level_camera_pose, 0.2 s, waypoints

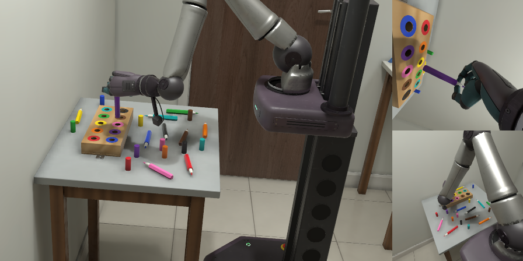R -206 613 1536, -34 28 90, -94 -3 -34, 1, tips 17 35 106, 19 56 107, 6 45 62, -10 43 56, -22 42 51. Base. Camera 790, 3 44 90, 100 -8 0
R449653634466528590406497466001t500500500i500500500m500500500r500500500l500500500 B500500500

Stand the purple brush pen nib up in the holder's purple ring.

R449656627476513596403499476000t501504498i500496498m500499501r501500500
